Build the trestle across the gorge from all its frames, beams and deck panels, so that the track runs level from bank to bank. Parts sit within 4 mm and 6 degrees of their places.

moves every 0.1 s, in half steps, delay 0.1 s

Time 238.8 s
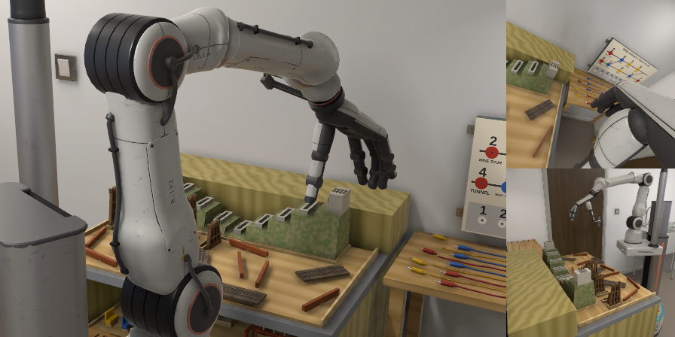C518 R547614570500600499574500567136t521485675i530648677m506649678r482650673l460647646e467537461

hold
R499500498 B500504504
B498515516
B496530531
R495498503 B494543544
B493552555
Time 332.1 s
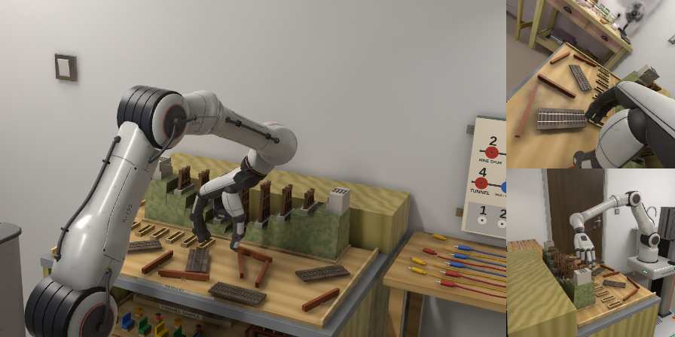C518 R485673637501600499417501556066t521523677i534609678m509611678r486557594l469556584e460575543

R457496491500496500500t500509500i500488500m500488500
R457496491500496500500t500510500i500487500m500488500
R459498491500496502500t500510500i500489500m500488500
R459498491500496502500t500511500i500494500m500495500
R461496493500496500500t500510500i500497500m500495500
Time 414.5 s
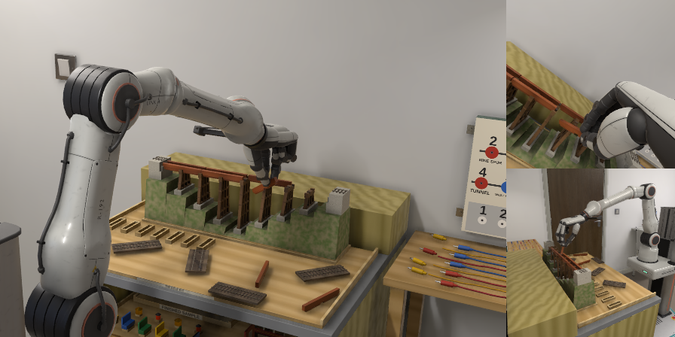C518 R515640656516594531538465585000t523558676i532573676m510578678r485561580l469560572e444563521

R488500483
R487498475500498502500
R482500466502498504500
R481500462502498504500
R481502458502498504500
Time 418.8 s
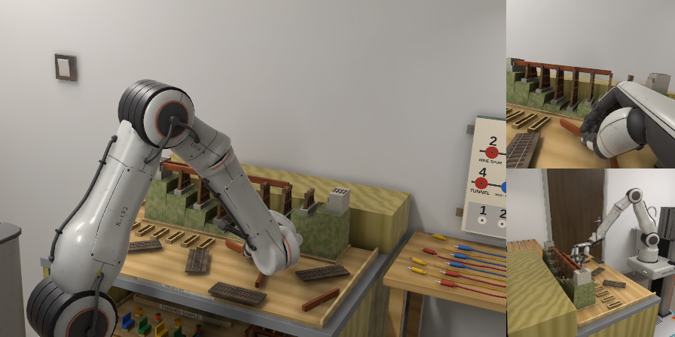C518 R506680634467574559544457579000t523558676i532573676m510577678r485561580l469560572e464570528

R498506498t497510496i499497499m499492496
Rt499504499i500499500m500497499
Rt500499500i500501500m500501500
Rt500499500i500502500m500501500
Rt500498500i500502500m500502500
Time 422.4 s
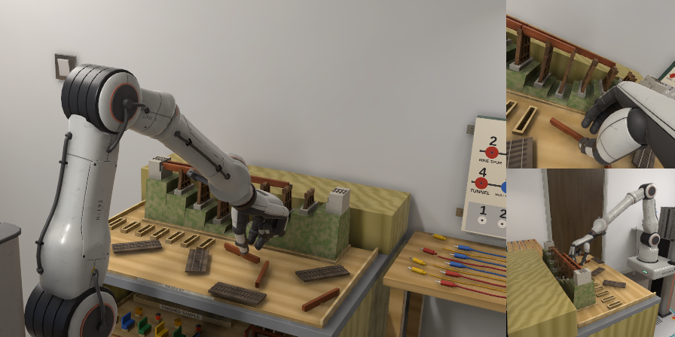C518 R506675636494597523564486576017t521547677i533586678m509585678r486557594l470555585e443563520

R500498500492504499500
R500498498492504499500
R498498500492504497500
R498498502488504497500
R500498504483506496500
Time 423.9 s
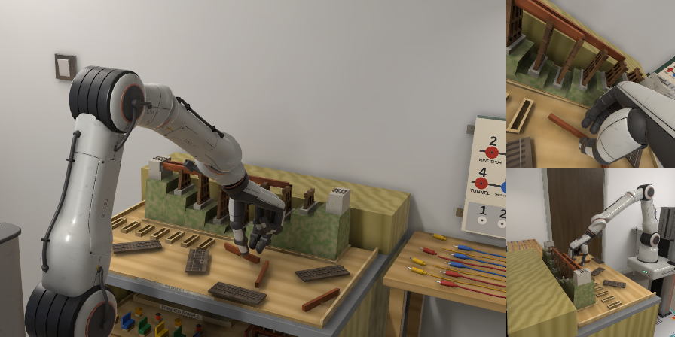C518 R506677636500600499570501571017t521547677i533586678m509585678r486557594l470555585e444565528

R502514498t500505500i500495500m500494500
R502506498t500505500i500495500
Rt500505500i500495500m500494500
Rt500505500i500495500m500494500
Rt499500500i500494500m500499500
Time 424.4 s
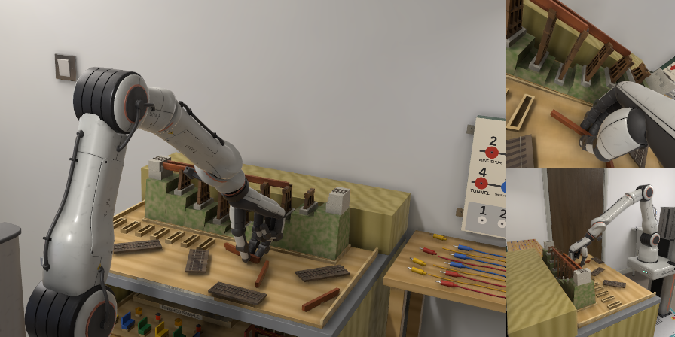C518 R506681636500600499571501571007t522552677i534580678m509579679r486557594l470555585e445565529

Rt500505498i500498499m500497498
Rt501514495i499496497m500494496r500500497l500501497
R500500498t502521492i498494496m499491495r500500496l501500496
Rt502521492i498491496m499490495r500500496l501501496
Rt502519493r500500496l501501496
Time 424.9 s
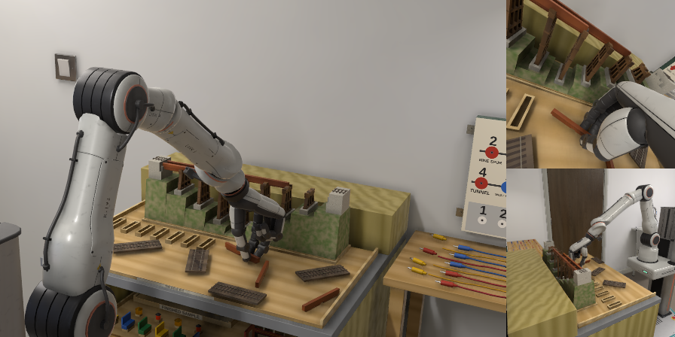C518 R506681636500600499570501571003t522554676i534579678m509578678r486557591l470556582e445565529

R500496498i498490497r500500496
R500490498r500501496l500501497
R500482498r500501496l500501497
R498476498
R498474498r499501496l500501497
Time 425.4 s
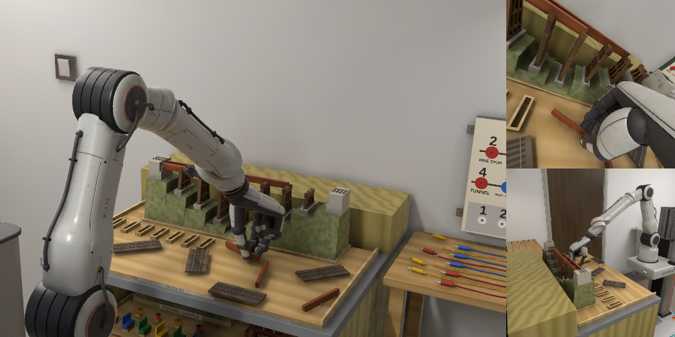C518 R506680636500600499570501571003t522554676i534579678m509578678r486558585l470557577e445565529

R500482498
hold
Rr500502498l500501498
R500498498
R500496498
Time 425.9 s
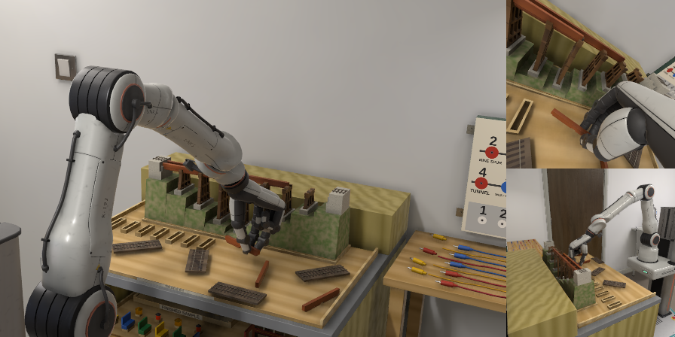C518 R506676636500600499570501571003t522554676i534579678m509578678r486559580l469559573e444565527

R502488502502496498500r500502499
R505478507503494496500
R508458513507490493500
R511440521511484489500
R515424526514478486500
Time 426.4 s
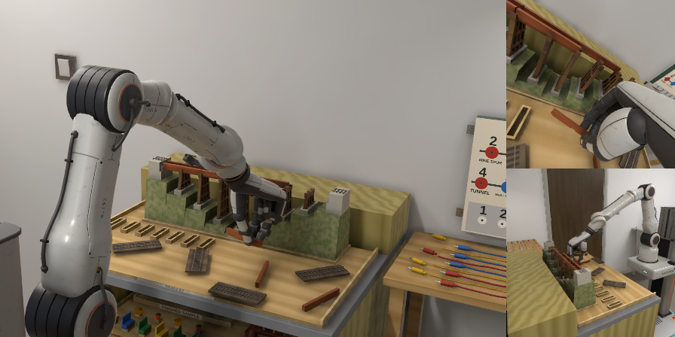C518 R507670639504600503566495575003t522554676i534579678m509578678r486561579l469559572e444564526

R516420530517476488500
R516418530519476488500
R518424528519478488500
R515430526517480490500
R513438523517480492500
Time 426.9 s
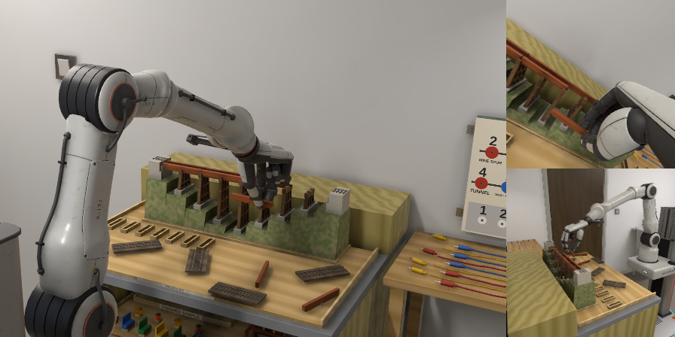C518 R513649649514597520546476585003t522554676i534579678m509578678r486561579l469559572e442563520

R512454519515484494500
R510472515512488497500
R505490509
R500496502504498500500
hold
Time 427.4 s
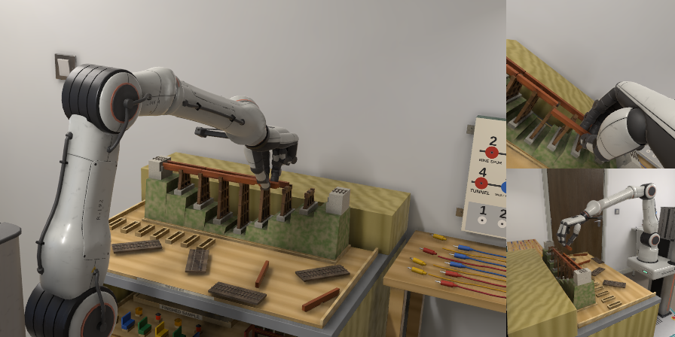C518 R515641654515594530536467587003t522554676i534579678m509578678r486561579l469559572e443563520

hold
R500498498
R502498504
R508498513
R513498523502500500500
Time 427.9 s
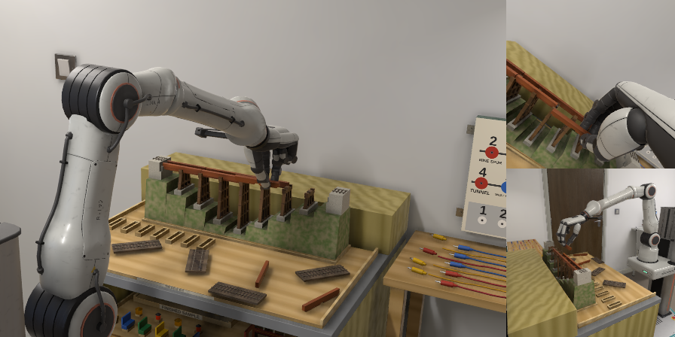C518 R516640655515594531536466587003t522554676i534579678m509578678r486561579l469559572e443563520

R516502532
R516502532502500502500
R511502525
R508502513504500500500
R503506506
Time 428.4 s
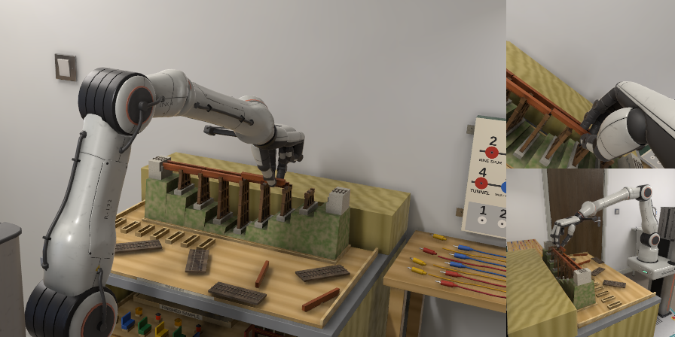C518 R520641662514594532536465587003t522554676i534579678m509578678r486561579l469559572e448565527

R500508502
R500508504
R500508504
R500508502
R500506500
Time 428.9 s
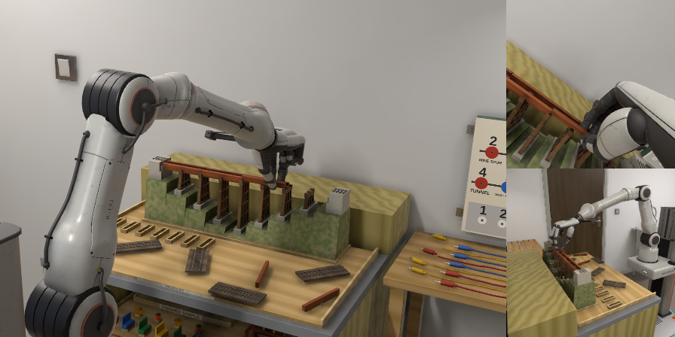C518 R520644664514593533536464586003t522554676i534579678m509578678r486561579l469559572e449566529

R500506498
hold
hold
R500500498
hold
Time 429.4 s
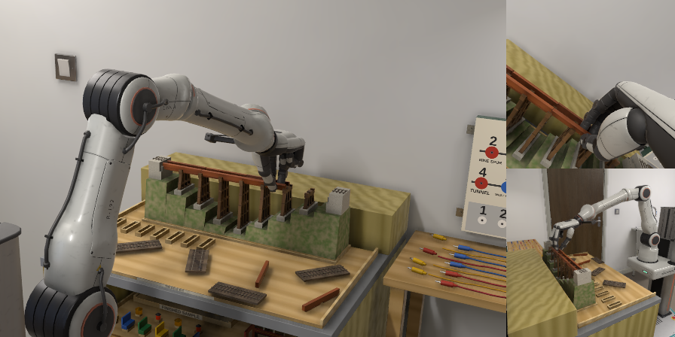C518 R520645664514593533536464586003t522554676i534578678m509577678r486561579l469559572e449566529

hold
hold
R498498498t501509497i499495498m500495498
R498498496t500499500i500499500m500499500
R500496496i500501500m500501500
Rt500499500i500502500m500502500
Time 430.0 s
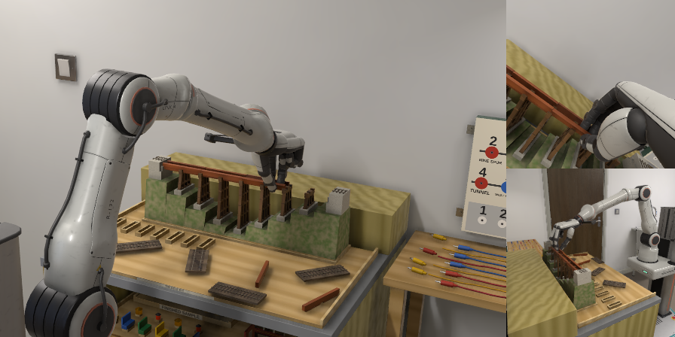C518 R520645664515593533536464586004t522553676i534579678m509578678r486561579l469559572e449566529

R500494498504500498500t500499500i500503500m500503500
R500490496508500497500t500498500i500503500m500503500
R500486498508500497500
R502488500504500498500t500499500m500503500r500499502l500499502
R500492502502500498500i500501500r500497509l501497508
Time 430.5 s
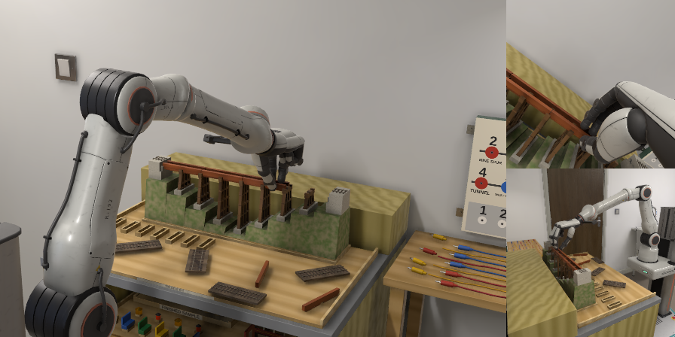C518 R520643664516592536535460585011t522550676i534583678m509582678r486561579l469559572e448566528

R500496500r500498506l501498505
Rt500499500r500496506l502497505
Rr500497505l501498504
R500496496l501498504
R497486494r500500503
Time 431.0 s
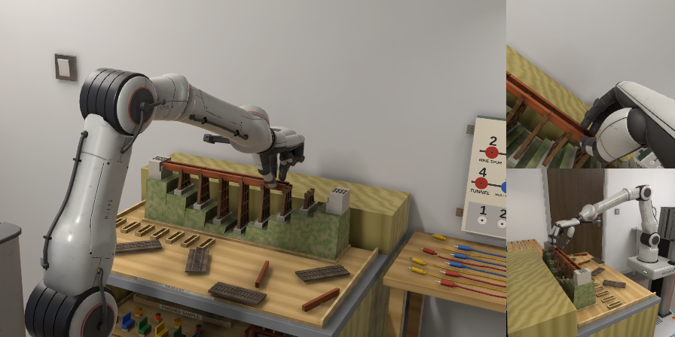C518 R520643664517591537535459584013t522549676i534584678m509584678r486556589l470555580e448566528

R497476490r500501502l500500502
R498480482498506500500r500501502l500501502
R503490475498512500500
R502496480498512500500r499501501
R502496484498510502500
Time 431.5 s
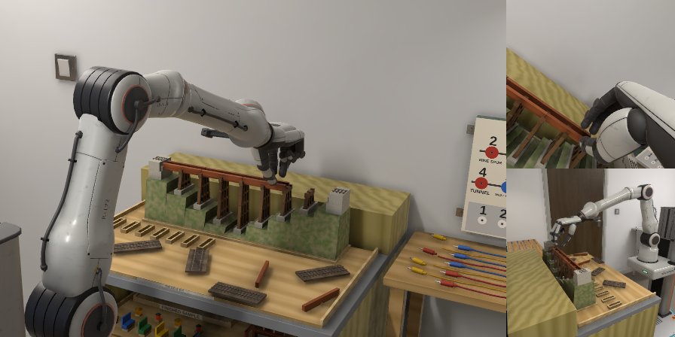C518 R520639661518592536539460583013t522549676i534584678m509584678r486557593l470555584e446564525

R502498484498508500500r500500501
R502498484498508500500t500498500i500502500m500502500
R502500484498510500500
R504500483498510500500
R502502486498508502500
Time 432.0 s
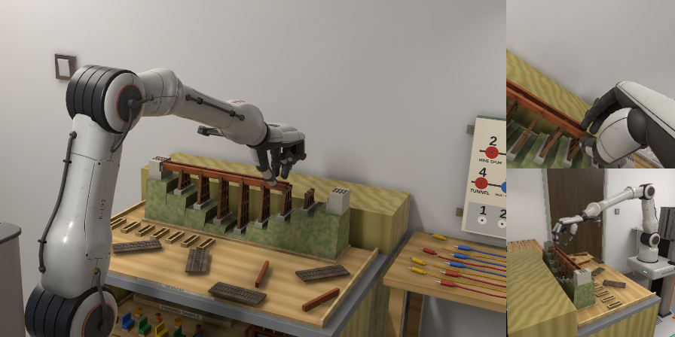C518 R521639657521592533546461580016t521548676i534585678m509585678r486557594l470555584e444564523

R502504484496510502500
R504506479496512500500
R505506477498514500500
R507508471496520502500
R506510465496524502500
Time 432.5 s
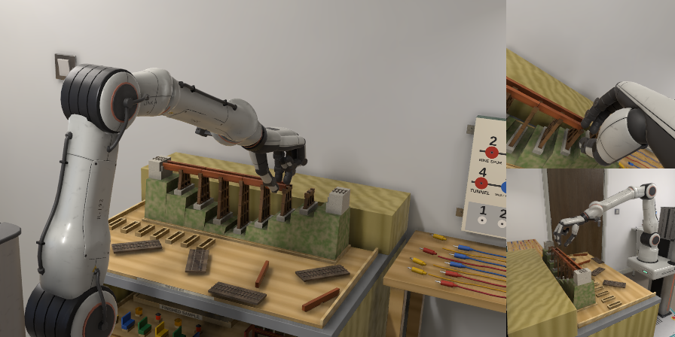C518 R522641653522593529554464576017t521547676i534586678m509586678r486557594l470555584e443563521

R508512463496526502500
R509516457495530505500
R510520450495534507500
R512520446495538507500
R512520446495538507500
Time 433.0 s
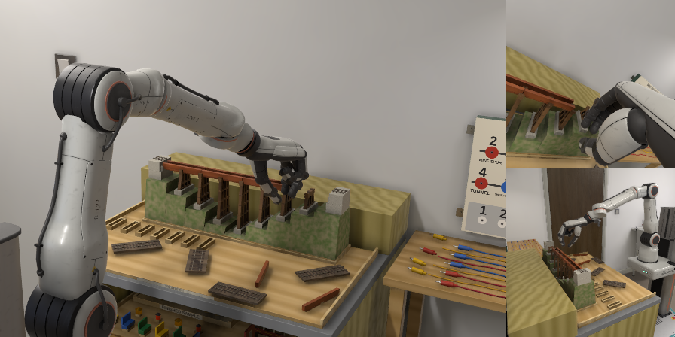C518 R524646642524595519574469560017t521547676i534586678m509586678r486557594l470555584e440562519

R512522446495536507500
R511524444493536507500
R512524446495538507500
R512524446495538509500
R512524446495536509500
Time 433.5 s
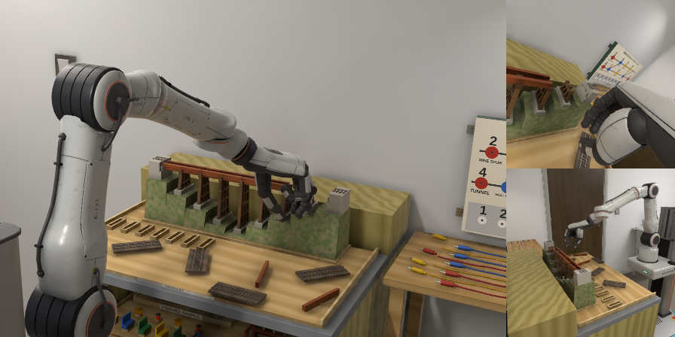C518 R527652627523597508592475532017t521547676i534586678m509586678r486557594l470555584e440562519

R511524444497536508500
R511524444497538508500
R513524444497538510500
R514524446499536510500
R513524444499538508500
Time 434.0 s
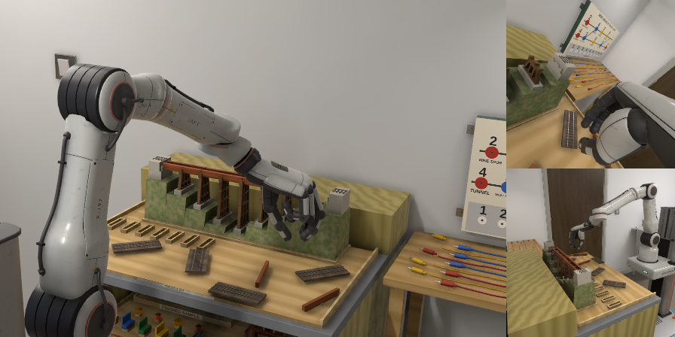C518 R531658612517599500599483499017t521547676i534586678m509586678r486557594l470555584e442563522

R511524444499536508500
R511524444499536510500
R511524442501538510500
R511522444501538508500
R511524444501536508500
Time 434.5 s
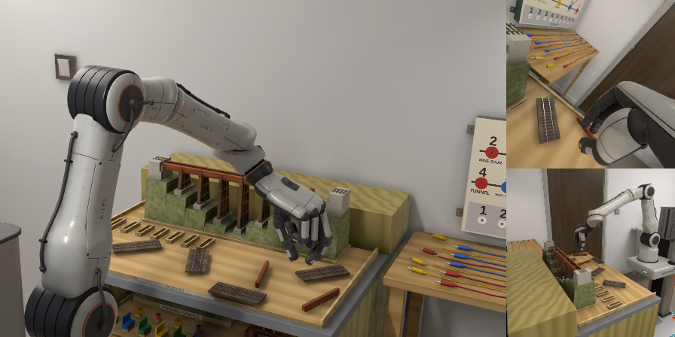C518 R534664597508600497593491465017t521547676i534586678m509586678r486557594l470555584e445564524

R513526444503536508500
R511528444503536508500
R511530444503534506500
R509528459502526504500
R505522475500516504500
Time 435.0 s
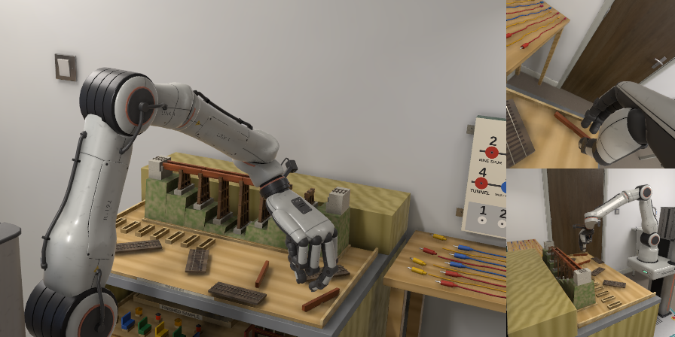C518 R537672582501600499576498435017t521547676i534586678m509586678r486557594l470555584e449565526

R501512488
R500504496500502500500
hold
hold
R498508498
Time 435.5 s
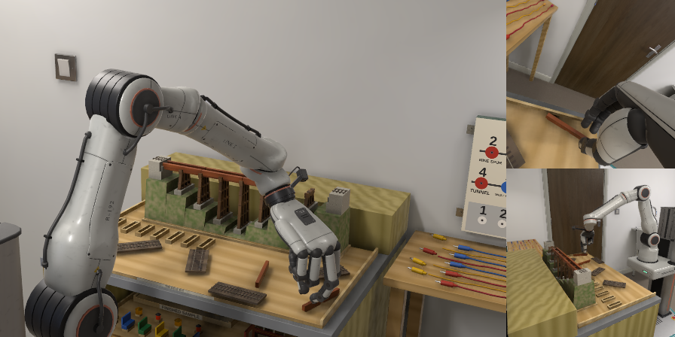C518 R538675579500600500571500430017t521547676i534586678m509586678r486557594l470555584e451566526

R498520498498498500500
R500524498
R500520500t500502500i500497500m500496500
R500514498t500505500i500495500m500494500
R498508498i500494500m500494500
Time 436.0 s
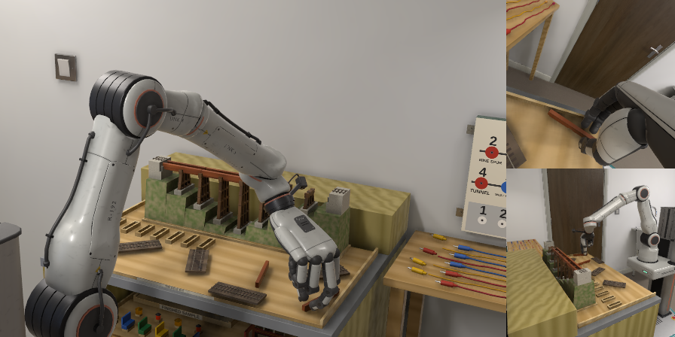C518 R538680579500600499572500430016t521548676i534585678m509585678r486557594l470555584e452567528

Rt500504500i500494500m500494500
Rt500504501i500494500m500494500
R500498498t499500500i499499499m500499499
Rt501508497i499497498m499497497r500500498l500500499
Rt502516494i498494497m499494496r500500496l501501496
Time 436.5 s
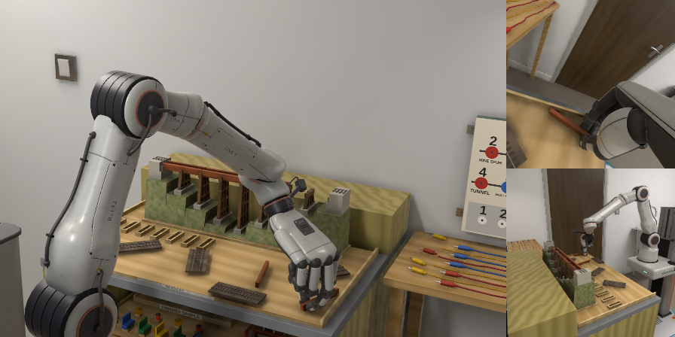C518 R537681579500600499572499430006t521551678i534578679m509578679r486557594l470555584e453567529

Rt502520493i498491497m499491496r500500496
Rr500500496l501501496
Ri498490497m499491496r500500496l501501497
Rr500500496l501501497
R500490498r500501496l500501497
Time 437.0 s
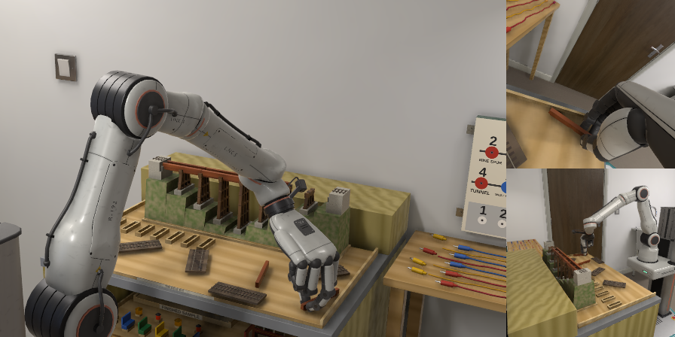C518 R537681579500600499572500430003t521554676i533578678m509577678r486557588l470557579e453567529

R500482498r500501496l500501497
R498476498
R498476500r499501496l500501497
R500482500
hold
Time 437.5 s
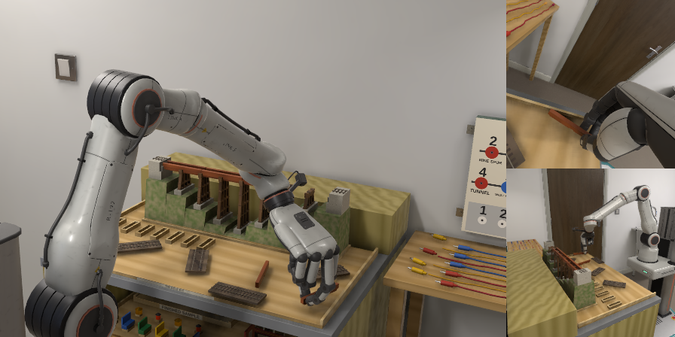C518 R537677579500600499572500430003t521553676i534577678m508577678r486558582l470558574e451566527

Rr500502499l500501499
hold
R500498500
R501492508500492500500r499502499
R500486518500482500500
R502476530502474498500
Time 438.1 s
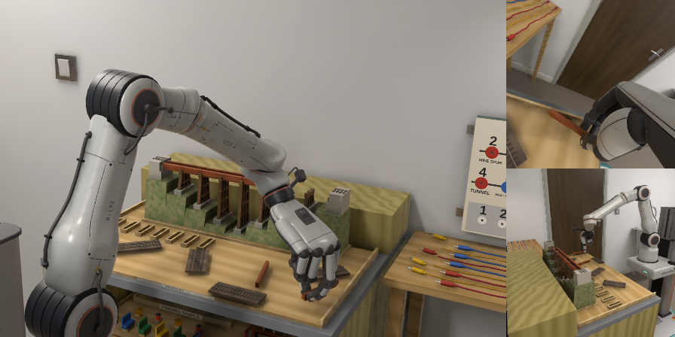C518 R538675580499600499575500433003t521553676i534577678m508577678r486561580l469560572e451566527

R503472540502466498500
R503470542500464498500
R505468544500464498500
R505468544502464498500
R503470542504464500500
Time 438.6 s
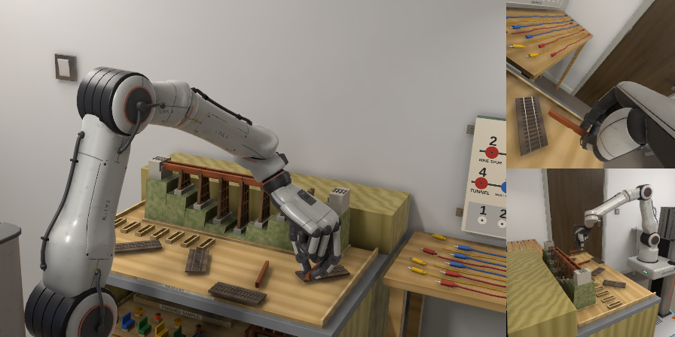C518 R539668592501600498592498460003t521553676i534577678m508577678r485561580l469560572e448565525

R503468542504462500500
R505468542502464498500
R505468542502464498500
R505470542504464500500
R505468542504462500500
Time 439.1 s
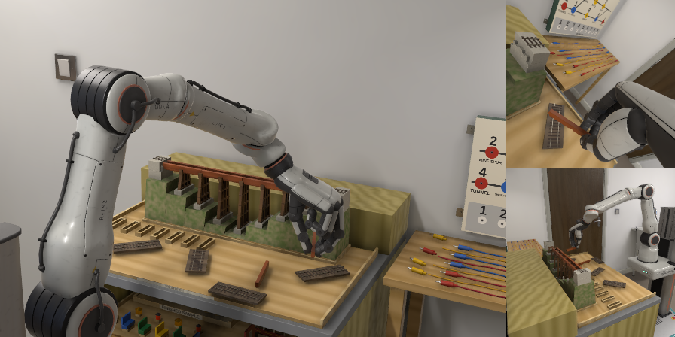C518 R540660604502600499600498494003t521553676i534577678m508577678r485561580l469560572e446564522

R505468542504462500500
R503470542504464500500
R505468544504464500500
R505468540502464500500
R505468540502464500500
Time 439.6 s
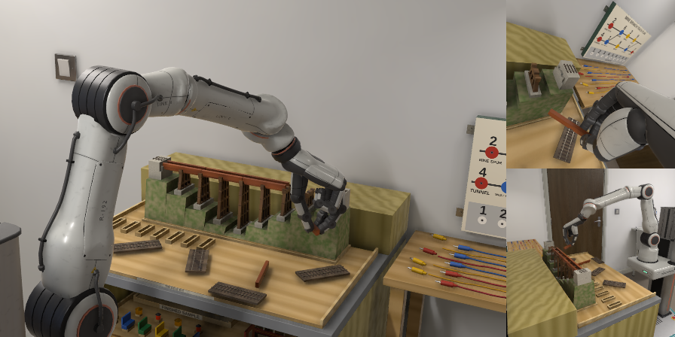C518 R542652616502600501596498528003t521553676i534577678m508577678r485561580l469560572e447564522

R505470542504464500500
R505470542504464500500
R505468542504462500500
R505468542504464502500
R505470542504464502500
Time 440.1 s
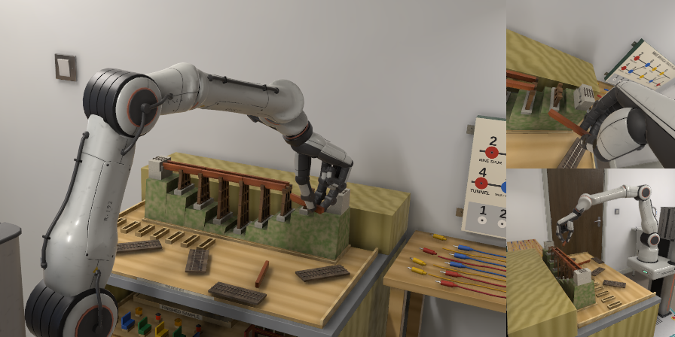C518 R543644628501600502580498560003t521553676i534577678m508577678r485561580l469560572e451565525

R505470544504464502500
R505472542504464502500
R505476542504462502500
R505482542504462502500
R505492540504466502500
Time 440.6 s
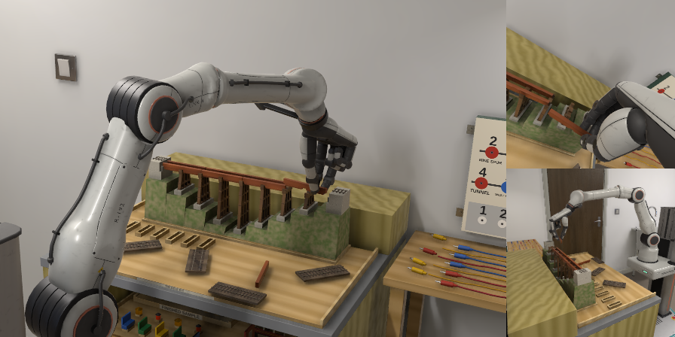C518 R545637640500600504555497584003t521553676i534577678m508577678r485561580l469560572e458569531

R503508526504478502500
R500518514502488502500t501519493m500492497
R498512504
hold
hold
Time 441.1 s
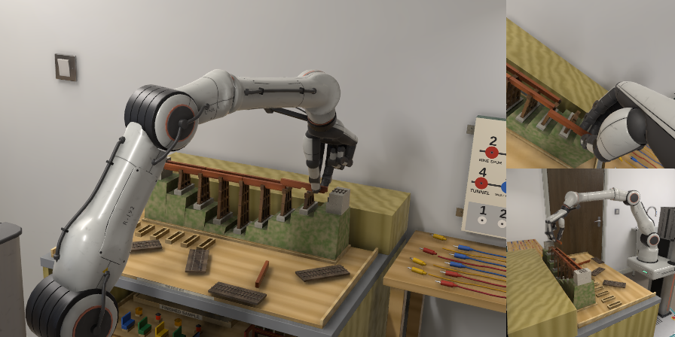C518 R545639646498600504541497591003t521554676i534577678m509578678r485561580l469560572e465574536

R500500498502500500500
R500500498
hold
hold
hold
R503498510
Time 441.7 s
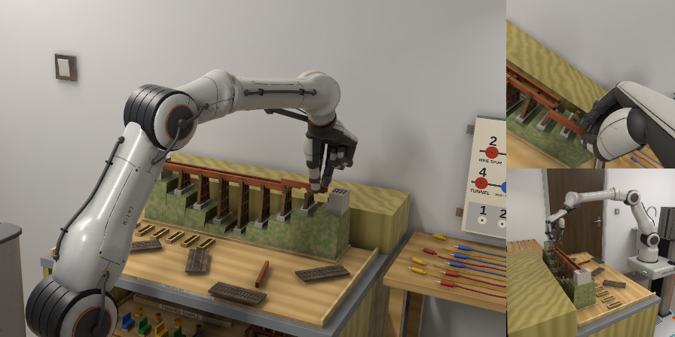C518 R545639646499600505541496591003t521554676i534577678m509578678r485561580l469560572e464574536

R511498521502502500500
R516500534502504500500
R519502538504506500500
R514504535
R511504521
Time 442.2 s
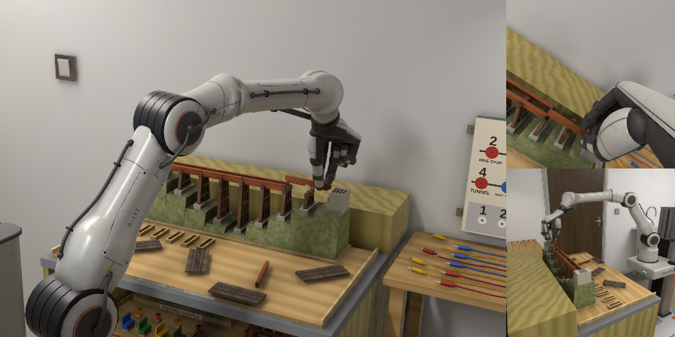C518 R549640653498600506544495590003t521554676i534577678m509578678r485561580l469560572e468578541

R505506509502502498500
R502510502
R502510500
R504508500t502517494m499490495
R502506502500500498500
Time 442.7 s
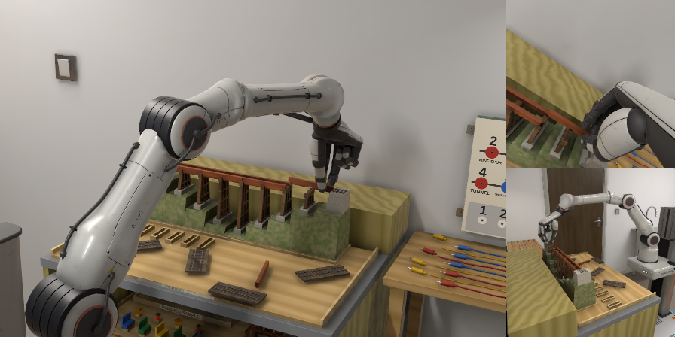C518 R550642656499600507545494589003t521554676i534577678m509578678r485561580l469560572e470580544

R500506502500500496500
R498506504499500494500
R496506502497500494500
R496504500
R498504498
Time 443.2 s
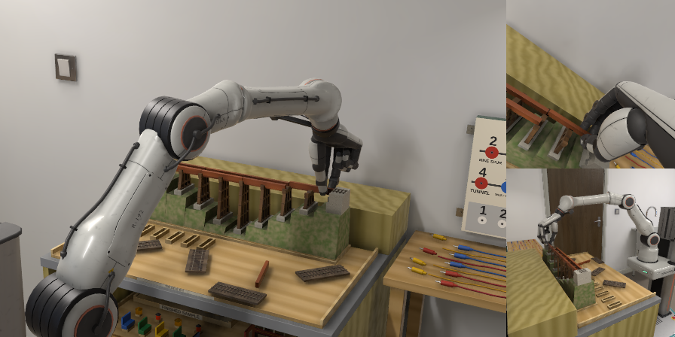C518 R551645657503600506545493589003t521554676i534577678m509578678r485561580l469560572e469580544

hold
R500500498
hold
hold
R500498498t501509497i499495498m500495498
Rt500501500i500499500m500499500
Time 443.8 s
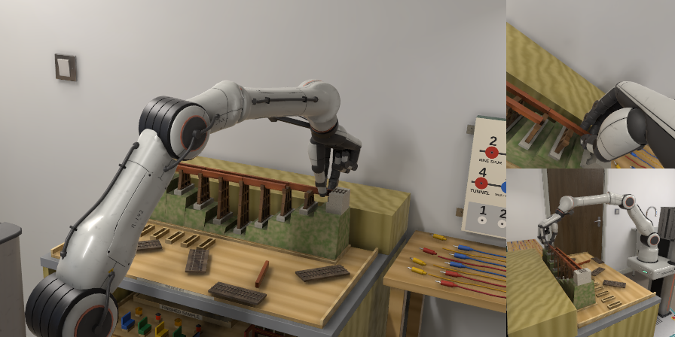C518 R551645657503600506545494589003t521554676i534577678m509578678r485561580l469560572e469580544

Rt500499500i500501500m500501500
Rt500499500i500502500m500502500
R498498498t500499500i500503500m500502500
Rt500498500i500503500m500503500
Rt500495500i500506500m500506500r500497504l501497503
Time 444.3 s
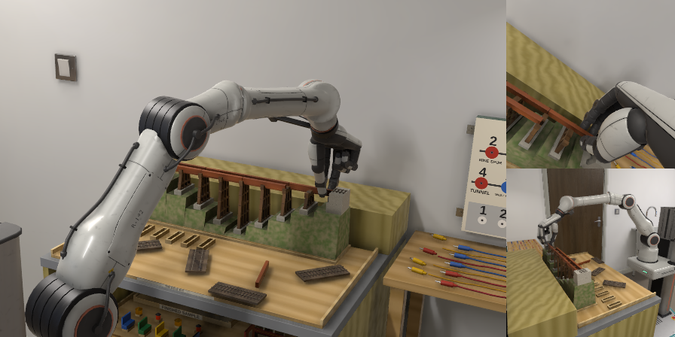C518 R551645657503600506545494589008t521551676i534580678m509580678r485561580l469560572e469580544

Rr501496505l500498504
Rt501498500r500498509l501497508
R500490498r500499506l501499505
R500478496
R493458491500504500500r500500503l500500502
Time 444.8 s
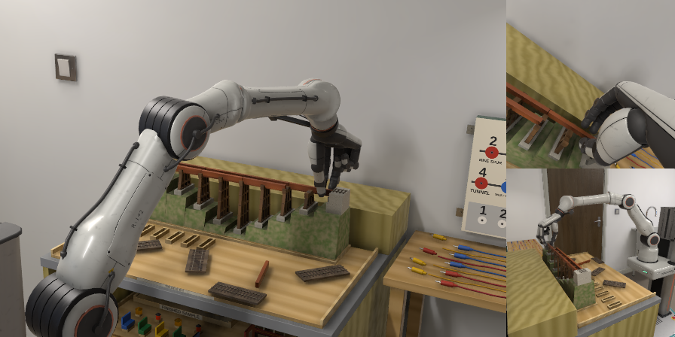C518 R551644657503600506545494589018t521547676i534586678m509586678r486557589l469556580e469580544

R486440482500512500500r500500503l500500502
R474442469500520500500r500500503l500500502
R466472456498530500500r500500503l501500502
R460502448496536502500l501500502
R458520449496538502500
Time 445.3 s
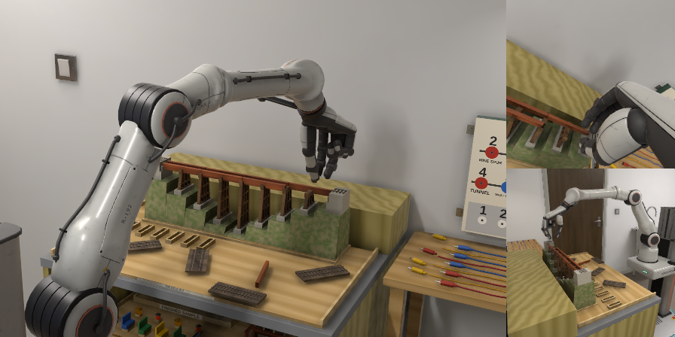C518 R545634649503600505561494579017t521547676i534586678m509586678r486557593l469556583e462573538

R460530448496538500500l500499501
R460534448496538500500
R460534448496540502500
R460534448496540502500
R459536447496538502500l501500500
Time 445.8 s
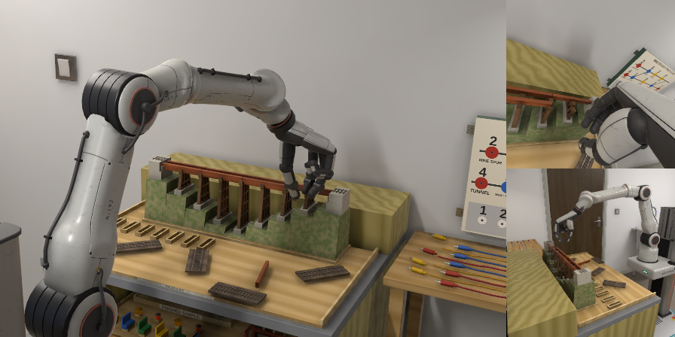C518 R534642636503600503585496552017t521547676i534586678m509586678r486557594l469555584e449566528

R459536447496538502500
R459534447496538502500
R460534448496538502500
R460536448496540502500
R459538447496540502500
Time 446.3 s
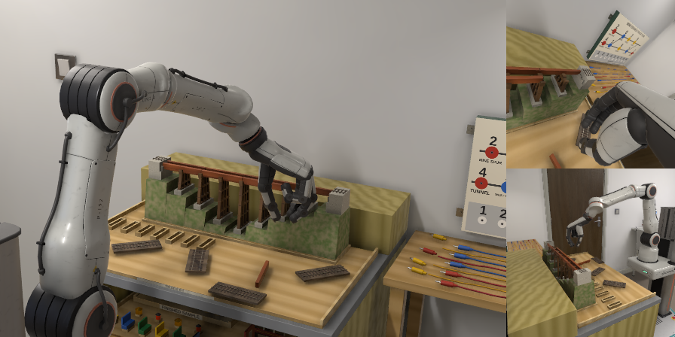C518 R523651622502600502598497519017t521547676i534586678m509586678r486557594l470555584e442563521

R459542447496538502500
R459552447497538504500
R462566454497534504500
R471578463497528504500
R481574474498518502500
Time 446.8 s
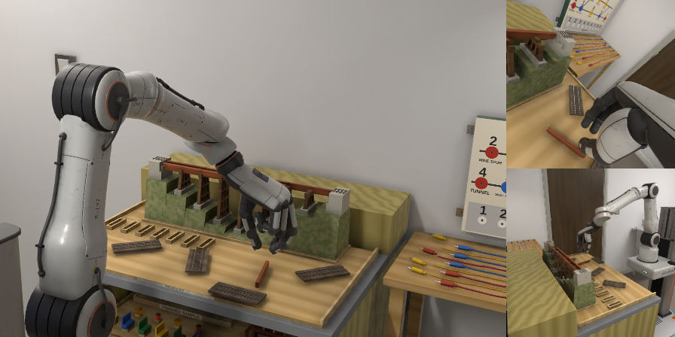C518 R513665609501600500599499485017t521547676i534586678m509586678r486557594l470555584e439562520

R492554487498508500500
R497528494
hold
R500502498500500502500
R500498498
